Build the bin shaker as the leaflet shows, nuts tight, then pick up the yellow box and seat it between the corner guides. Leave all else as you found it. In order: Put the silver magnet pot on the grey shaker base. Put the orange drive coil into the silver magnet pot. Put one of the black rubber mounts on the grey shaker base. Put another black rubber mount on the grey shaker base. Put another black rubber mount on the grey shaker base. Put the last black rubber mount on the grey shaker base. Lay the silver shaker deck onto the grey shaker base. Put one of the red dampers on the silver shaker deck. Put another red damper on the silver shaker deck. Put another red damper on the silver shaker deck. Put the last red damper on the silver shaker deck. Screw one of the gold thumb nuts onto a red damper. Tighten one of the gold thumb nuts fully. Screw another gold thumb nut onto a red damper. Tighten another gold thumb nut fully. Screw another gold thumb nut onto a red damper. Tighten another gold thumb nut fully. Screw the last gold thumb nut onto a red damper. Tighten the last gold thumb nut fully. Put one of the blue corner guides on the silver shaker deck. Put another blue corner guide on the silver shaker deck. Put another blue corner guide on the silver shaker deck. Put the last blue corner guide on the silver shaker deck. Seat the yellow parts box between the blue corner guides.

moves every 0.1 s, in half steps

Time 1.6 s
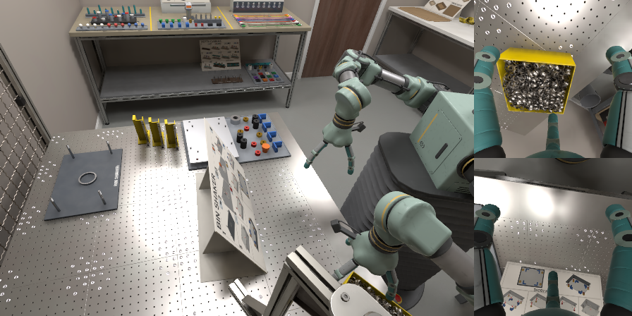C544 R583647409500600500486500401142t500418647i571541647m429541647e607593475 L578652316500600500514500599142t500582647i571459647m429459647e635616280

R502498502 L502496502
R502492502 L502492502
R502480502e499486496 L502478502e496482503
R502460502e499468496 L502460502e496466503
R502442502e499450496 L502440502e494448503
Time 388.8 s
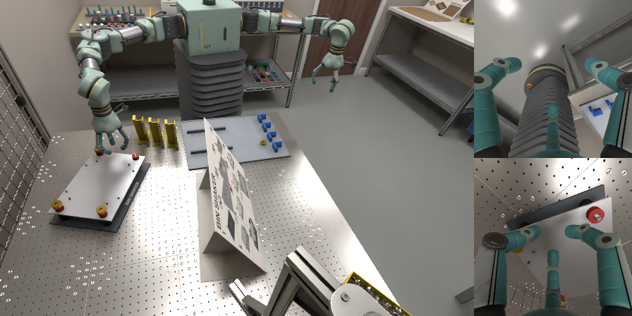C544 R394662431499600500554501416038t500473646i524514647m477514646e374596497 L614644540501600500520500402093t500555646i547473647m453473647e611601609

R640502508500444500500
R639502514500444500500
R640502518500444500500
R639504522500444498500
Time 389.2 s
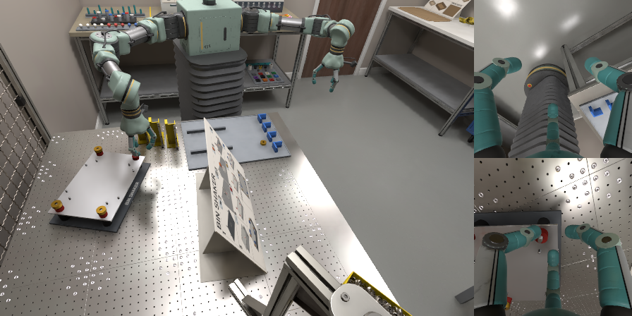C544 R420663431499600500581501441038t500473646i524514647m477514646e384595491 L614644540501600500520500402093t500555646i547473647m453473647e611601609

R638504526500444498500
R636506531500444498500
R635506535500444500500
R634506539500444500500e588498479
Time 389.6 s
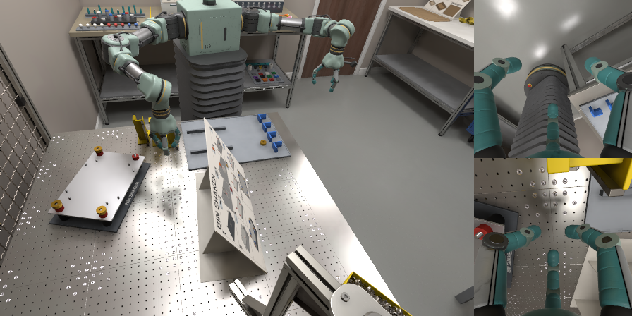C544 R441664434499600500594501466038t500473646i524514647m477514646e396595487 L614644540501600500520500402093t500555646i547473647m453473647e611601609

R633506544500444500500e594496480
R631506546500444498500
R630506550500446498500
R629508555500446498500
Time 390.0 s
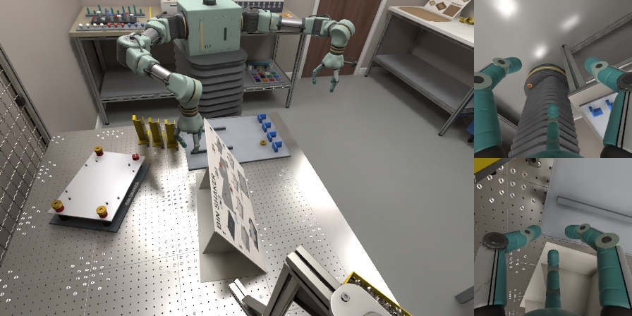C544 R466666442499600500600501502038t500473646i524514647m477514646e410595484 L615644540501600500520500402093t500555646i547473647m453473647e611601609

R628510559500444500500
R624510564500444500500
R621510568500444500500
R620510571500444498500
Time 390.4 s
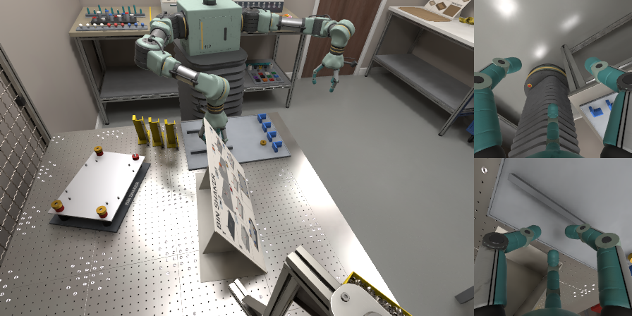C544 R488668451499600500594501533038t500473646i524514647m477514646e426596483 L615644540501600500520500402093t500555646i547473647m453473647e611601609

R616510575500444498500
R615510578500444498500
R612510582500444500500
R608510585500444500500
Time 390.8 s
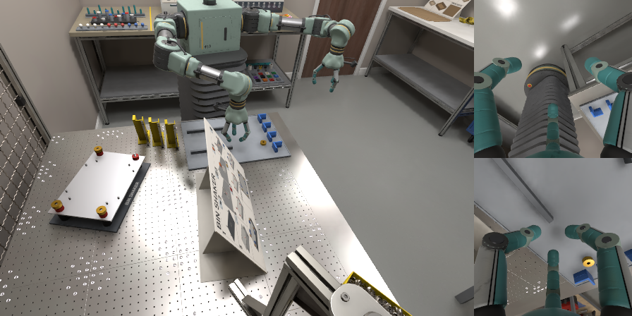C544 R508670463499600499579501562038t500473646i524514647m477514646e442597485 L615644540501600500520500402093t500555646i547473647m453473647e611601609

R605510590502444500500
R601510592502446500500
R598510595502446498500
R584508588500452498500
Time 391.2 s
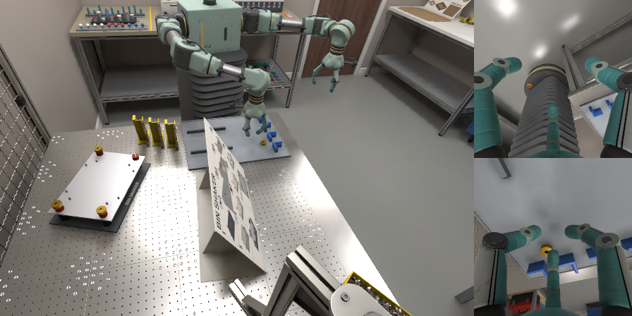C544 R526672478499600500555500583038t500473646i524514647m477514646e458598490 L615644540501600500520500402093t500555646i547473647m453473647e611601609

R565506573500460498500
R542502549500474498500
R519500527
hold
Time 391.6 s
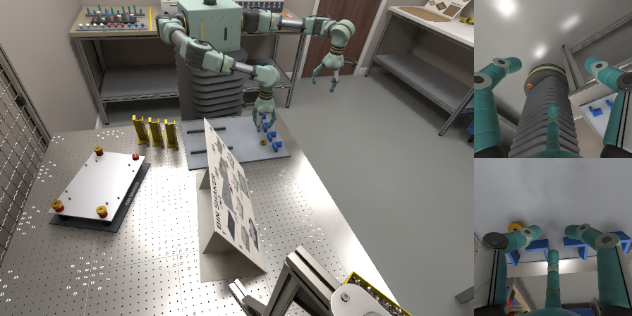C544 R535673487500600500539500592038t500473646i524514647m477514646e466599494 L615644540501600500520500402093t500555646i547473647m453473647e611601609

hold
R496496503500500500500
hold
B501500500
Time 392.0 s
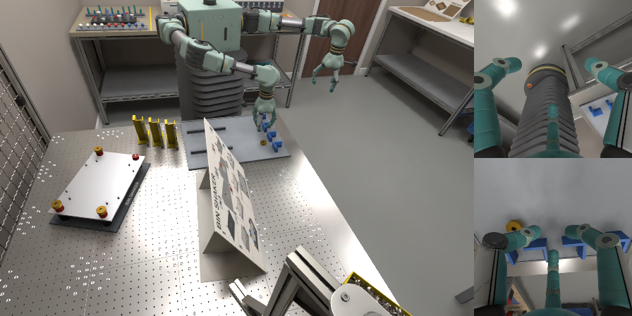C544 R535673488500600500538500592038t500473646i524514647m477514646e466599494 L615644540501600500520500402093t500555646i547473647m453473647e611601609

R498498500 B507499498
B519499496
B529498494
B533497493
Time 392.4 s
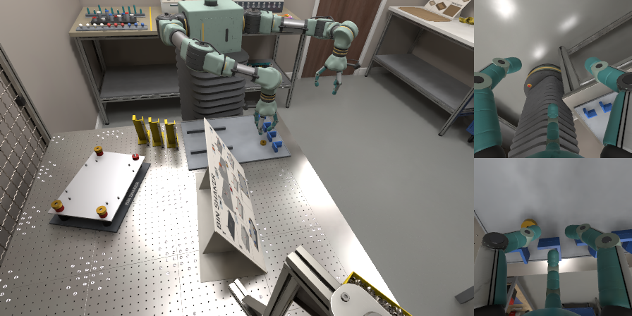C544 R537673479500600500540500592038t500473646i524514647m477514646e468599488 L617644531501600500519500402093t500555646i547473647m453473647e614601601

B530497494
B520499496
hold
hold
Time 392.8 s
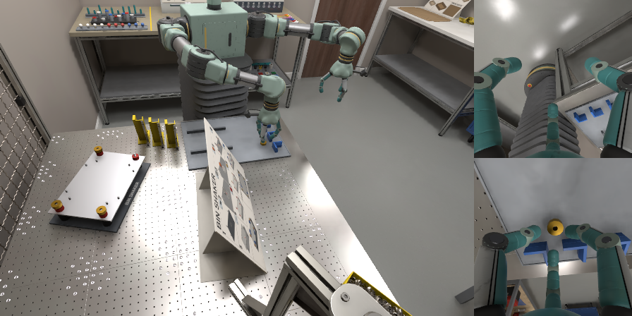C544 R539674470500600501541500591038t500473646i524514647m477514646e469598479 L619645521501600501518501402093t500555646i547473647m453473647e617601592

hold
hold
hold
R498504492
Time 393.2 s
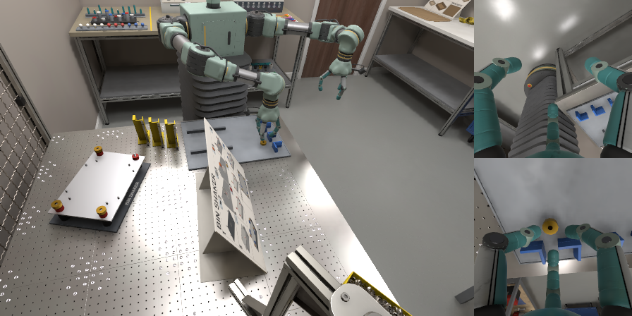C544 R538673472500600500541500591038t500473646i524514647m477514646e469599480 L618644523501600500518500402093t500555646i547473647m453473647e617601592

hold
hold
hold
hold
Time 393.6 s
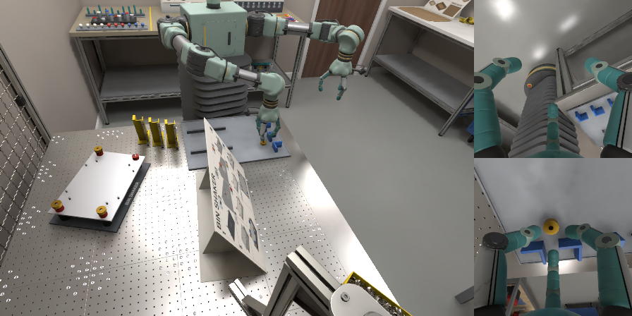C544 R538673472500600500541500591038t500473646i524514647m477514646e469599480 L618644523501600500518500402093t500555646i547473647m453473647e617601592

hold
hold
R495520497
R495542495 L496496503
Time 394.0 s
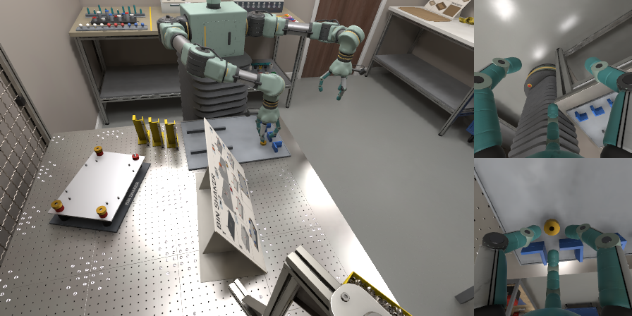C544 R538675471500600500541500591038t500473646i524514647m477514646e469599480 L618644523501600500518500402093t500555646i547473647m453473647e617601592

R493552497
R496548499
R498528500
hold
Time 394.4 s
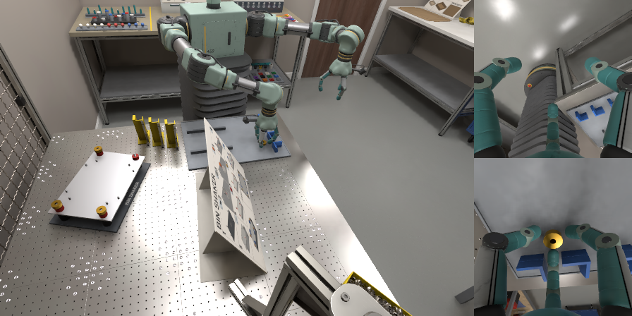C544 R538682471500600500541500591038t500473646i524514647m477514646e470605480 L618644523501600500518500402093t500555646i547473647m453473647e617601592

R498502500
Rt500504500i496498500m503498500
Rt500512500i490494500m510494500
Rt500503499i496497498m504497499
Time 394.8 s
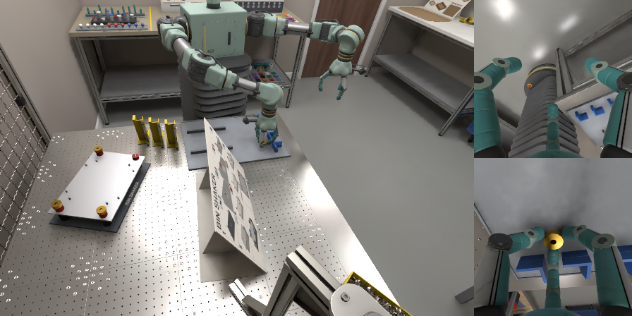C544 R538683471500600500541500591030t500478647i520512647m480512647e470605480 L618644523501600500518500402093t500555646i547473647m453473647e617601592

Rt500502500i498498500m502499500
Rt500503499i496498499m503498499
Rt500509497i490494496m510494496
Rt500513495i484491492m515491492
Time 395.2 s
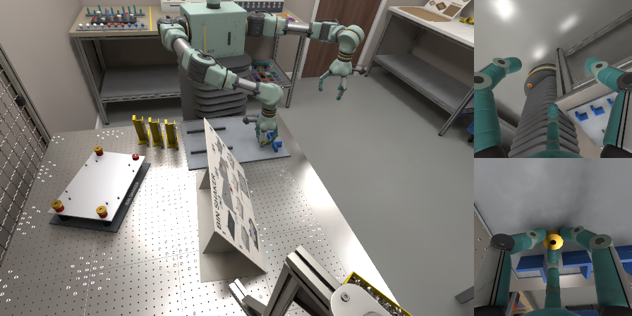C544 R538683471500600500541500591023t500481646i517510646m483510646e470605480 L618644523501600500518500402093t500555646i547473647m453473647e617601592

Rt500513494i483490491m516491491
hold
Rm515491492
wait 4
R494496501
